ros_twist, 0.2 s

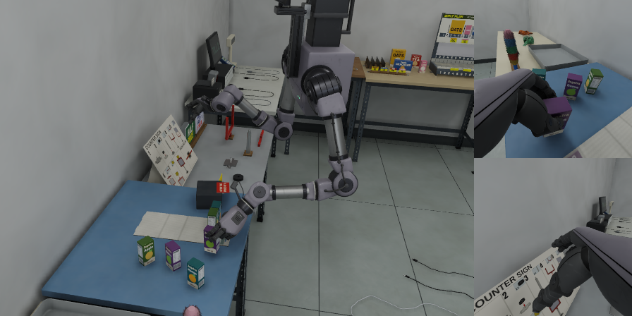R 519 -283 1100, 70 -10 -71, 10 -97 23, 96, tips 15 -12 123, 26 105 124, 5 106 125, -16 106 122, -40 102 103. L 439 402 925, 58 -26 -77, -42 -91 -1, 29, tips 14 -24 124, 22 -68 126, 5 -68 125, -12 -41 58, -27 -39 53. Base. Camera 494 1604 1865, -10 -88 -47, -100 9 3

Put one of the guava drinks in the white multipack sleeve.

right_twist: {linear: {x: 0.000, y: 0.000, z: 0.000}, angular: {x: 0.00, y: 0.00, z: 0.00}}
right_gripper: {position: 0.096}
right_thumb: {thumb_x: 0.000, thumb_y: 0.000, thumb_z: 0.000}
right_index: {index_x: 0.000, index_y: 0.000, index_z: 0.000}
right_middle: {middle_x: 0.000, middle_y: 0.000, middle_z: 0.000}
right_ring: {ring_x: 0.000, ring_y: 0.000, ring_z: 0.000}
right_little: {little_x: 0.000, little_y: 0.000, little_z: 0.000}
left_twist: {linear: {x: 0.004, y: -0.048, z: 0.003}, angular: {x: -0.05, y: 0.00, z: -1.05}}
left_gripper: {position: 0.014}
left_thumb: {thumb_x: 0.000, thumb_y: 0.000, thumb_z: 0.000}
left_index: {index_x: 0.000, index_y: 0.000, index_z: 0.000}
left_middle: {middle_x: 0.000, middle_y: 0.000, middle_z: 0.000}
left_ring: {ring_x: 0.000, ring_y: -0.004, ring_z: -0.008}
left_little: {little_x: -0.001, little_y: -0.004, little_z: -0.007}
cmd_vel: {linear: {x: 0.000, y: 0.000}, angular: {z: 0.00}}
